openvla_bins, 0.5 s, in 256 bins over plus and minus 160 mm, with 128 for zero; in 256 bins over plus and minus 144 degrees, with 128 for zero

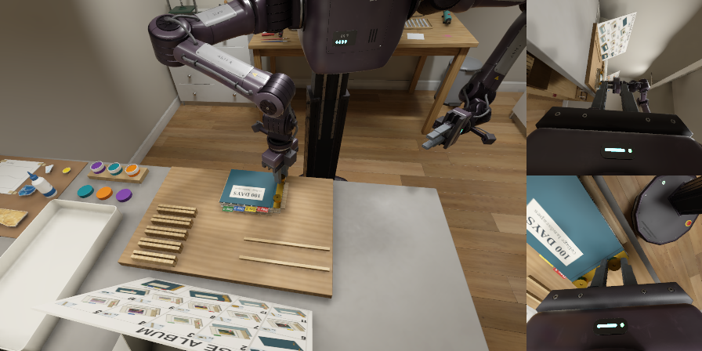R 55 2 805, 7 67 74, 63 -60 49, 24. L 480 -99 761, -85 43 -30, -8 -68 -73, 24. Base. Camera 663, -8 -67 -73

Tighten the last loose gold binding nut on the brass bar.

128 128 128 132 160 163 1 128 128 128 128 128 128 56 128 128 128
